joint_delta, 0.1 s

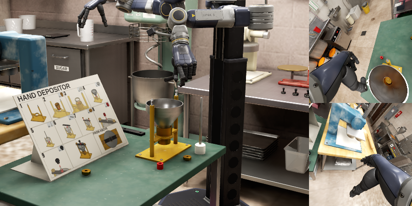R joints 61 95 -61 108 77 -90 45, 483 -238 1197, 0 0 -100, 100 0 0, 96, tips 15 -12 123, 21 106 124, 4 106 125, -13 107 122, -28 104 102. L joints 80 93 -91 101 61 -92 96, 428 468 1051, -2 -10 -99, -25 -96 11, 31, tips 16 -15 109, 16 -78 110, 6 -43 74, -10 -40 66, -21 -39 60. Torso joints 643. Base. Camera 1233 1873 1419, -44 -86 -26, -89 45 0

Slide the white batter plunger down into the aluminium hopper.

R500500500499500500500500t500500500 L516495488536482469557485t501490497i501510498m500500500l501500499 B500500500
